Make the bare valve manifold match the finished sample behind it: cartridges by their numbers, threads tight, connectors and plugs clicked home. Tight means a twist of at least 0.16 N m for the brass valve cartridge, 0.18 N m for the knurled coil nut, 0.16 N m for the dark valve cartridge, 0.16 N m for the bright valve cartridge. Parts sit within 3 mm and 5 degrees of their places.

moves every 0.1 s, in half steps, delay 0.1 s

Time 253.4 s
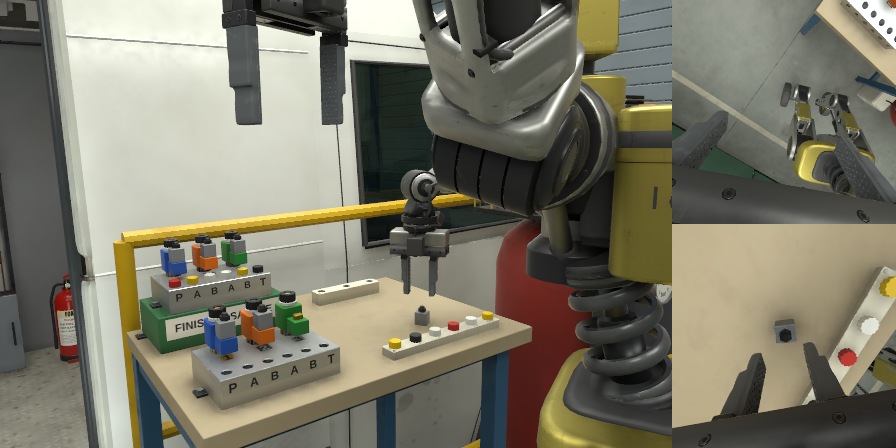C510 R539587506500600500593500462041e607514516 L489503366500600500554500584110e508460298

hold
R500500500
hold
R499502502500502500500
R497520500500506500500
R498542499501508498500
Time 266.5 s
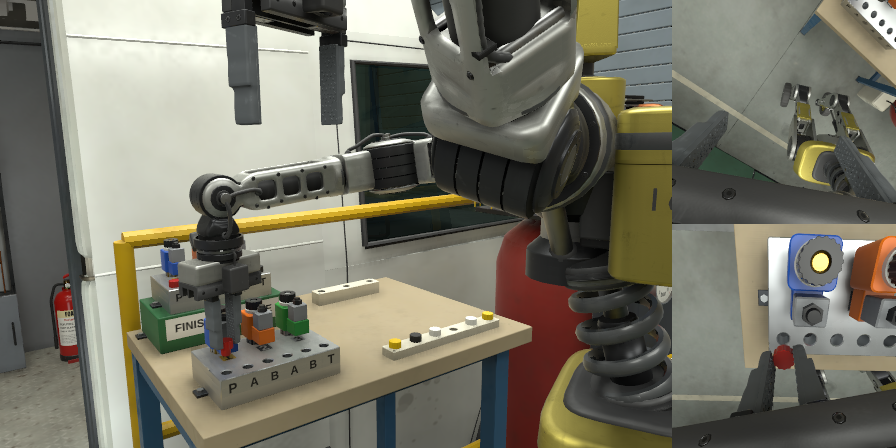C510 R455580430500600500566500575020e519518463 L489503366500600500554500584110e508460298

R499504502
R499518502
R500530500
R500534500
R498532499502500501500
R498526499
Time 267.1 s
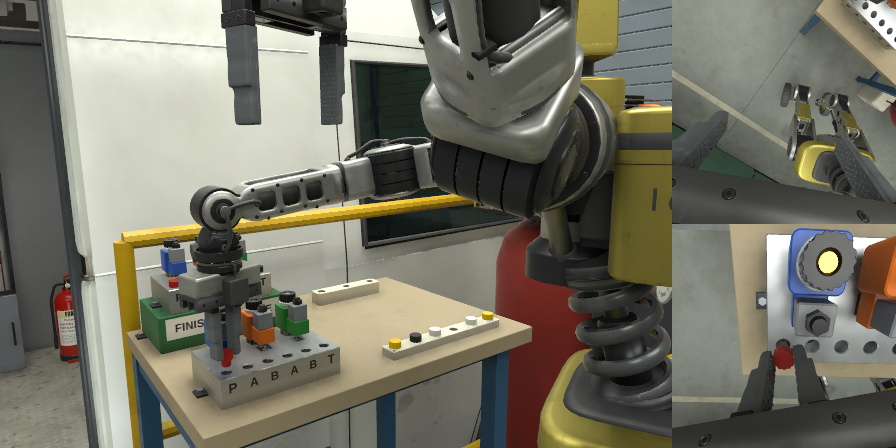C510 R455586430500600500566500575020e519522461 L489503366500600500554500584110e508460298

R500522500
R500522500
R500522500
R500528500
R500532500
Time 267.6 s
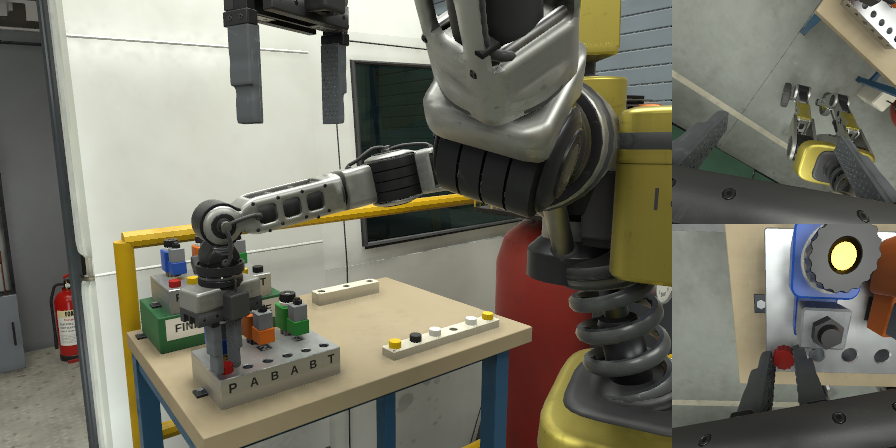C510 R455590430499600501566500575020e519523460 L490502366499600500554500584110e508460298

R500534500
R500530500
R500516500
R500504500
R500498500
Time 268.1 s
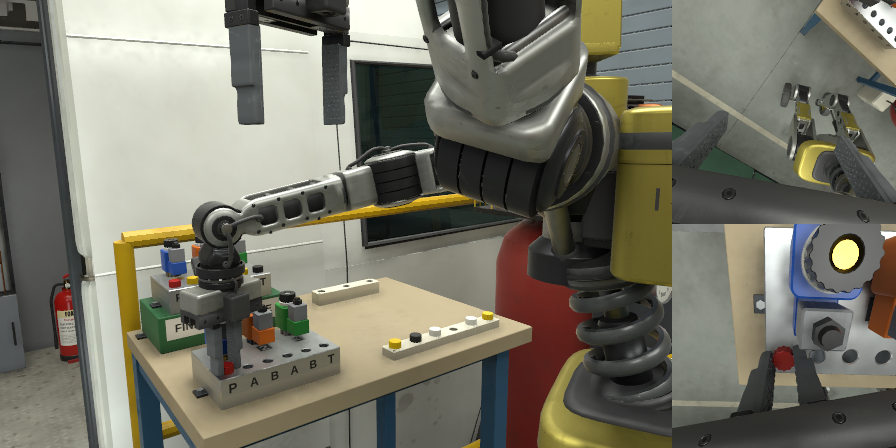C510 R455590430499600501566500575020e519523460 L489503366500600500554500584110e508460298

R500496500
hold
hold
R500498500498500499510
R500498500498500499508
hold
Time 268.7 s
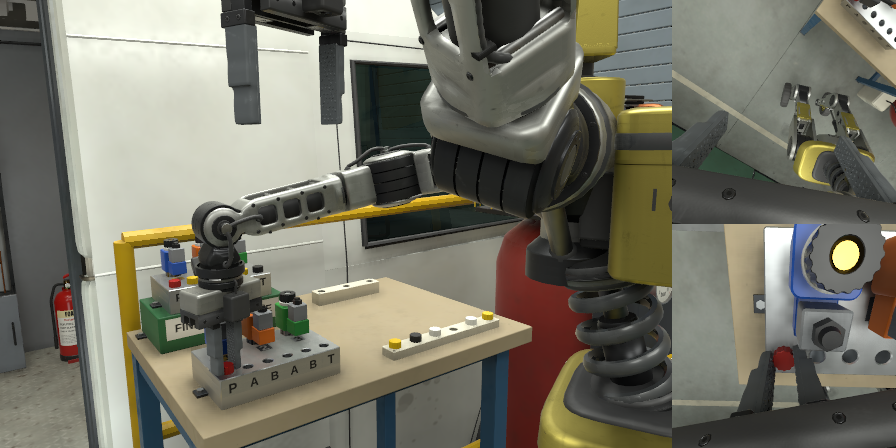C510 R455590430500600500566500575030e519523460 L489502366500600500554500584110e508460298

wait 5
R500502500
hold
hold
hold
R501488498
R503472502
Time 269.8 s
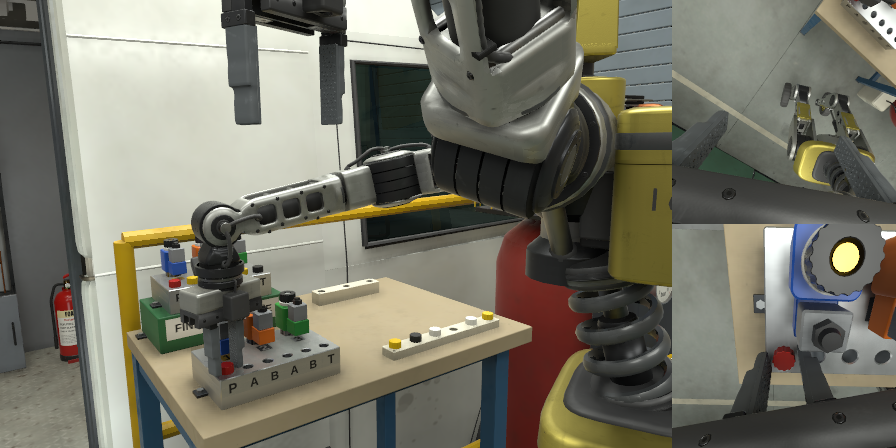C510 R455590430500600500566500575028e519523460 L489503366500600500554500584110e508460298

R510444513502496501500
R523420526500492500506
R551420548500486500500
R576436571500482500500
R594464581500478497500
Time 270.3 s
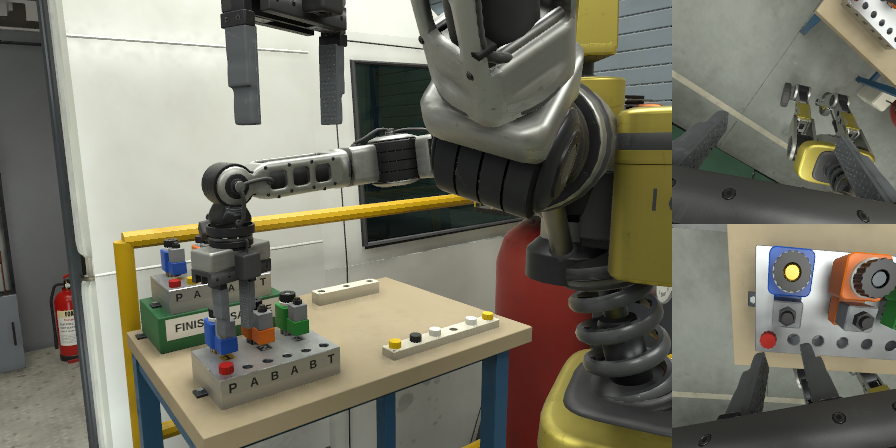C510 R463573438499600501560500580034e525514480 L489503366500600500554500584110e508460298

R603486580500474497500
R609500575501474498500
R613508567500474500500
R618530561500474497500
R620554555500474497500
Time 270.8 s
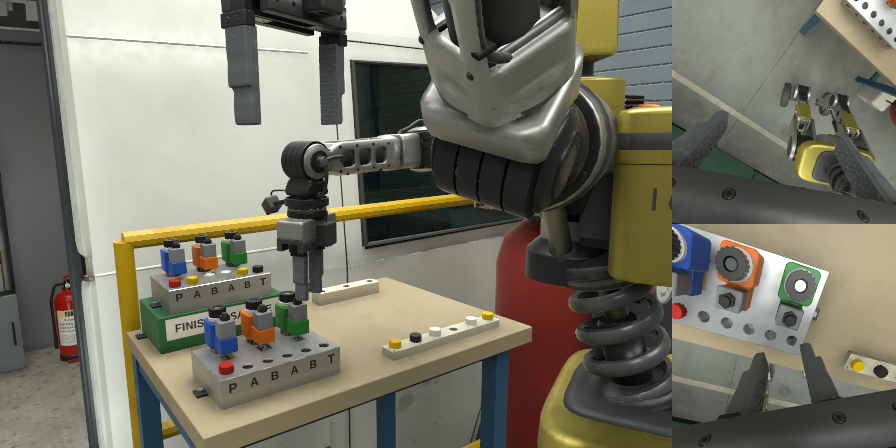C510 R491571457498600501540500591034e549514506 L489503366500600500554500584110e508460298

R622574546500474497500
R619582536500474497500
R591564524500482500500
R556538514500490500500
R526518506
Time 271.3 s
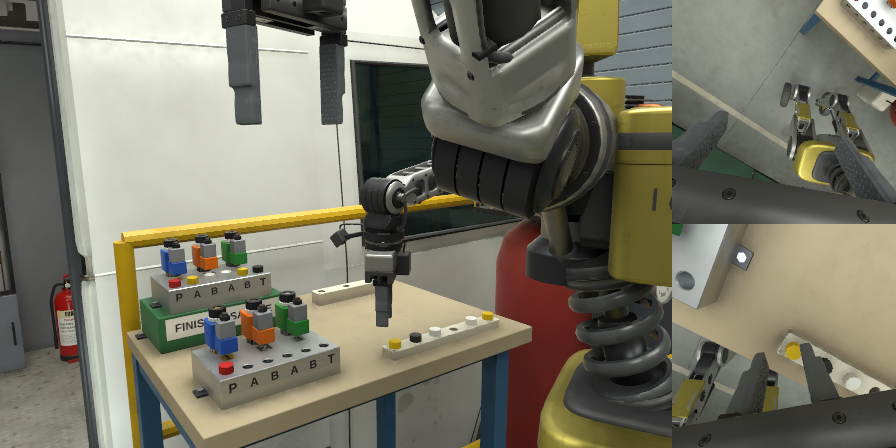C510 R519588467499600500521500598034e573520515 L489502366500600500554500584110e508460298

hold
hold
hold
R499500502500498500500
hold
R500512500
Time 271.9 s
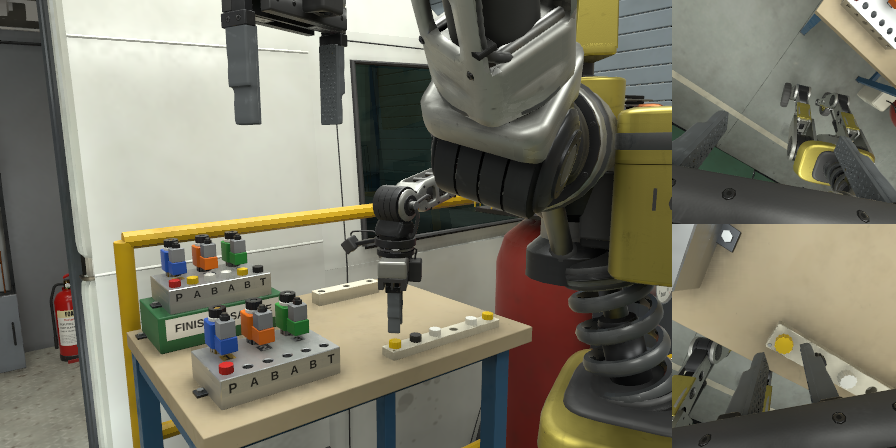C510 R521590468499600500519500598034e574521515 L489503366500600500554500584110e508460298

R498524499
R498532499
R499532502
R500524500
R500512500
